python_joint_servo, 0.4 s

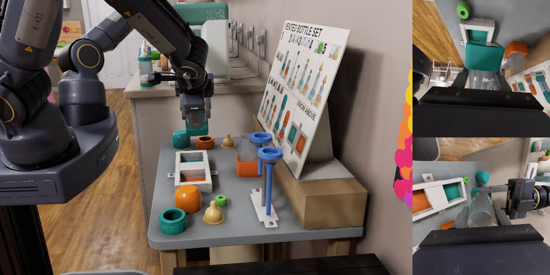R joints 9 35 24 114 24 31 -13, 409 9 178, 0 72 -69, -5 69 72, 57. L joints 42 46 54 117 -20 30 -70, 410 55 147, 4 -71 -70, 100 5 0, 57. Torso joints 537. Base. Camera 440 -873 432, 0 93 -36, 100 -1 -3
right.servo_j([0.163, 0.606, 0.423, 1.991, 0.424, 0.544, -0.228])
right.gripper.move(0.057)
left.servo_j([0.732, 0.795, 0.934, 2.042, -0.350, 0.531, -1.216])
left.gripper.move(0.057)
torso.move(0.537)
base.move(0.000, 0.000, 0.000)

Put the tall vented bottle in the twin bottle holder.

right.servo_j([0.162, 0.605, 0.422, 1.990, 0.424, 0.547, -0.226])
right.gripper.move(0.047)
left.servo_j([0.730, 0.797, 0.933, 2.041, -0.349, 0.531, -1.216])
left.gripper.move(0.075)
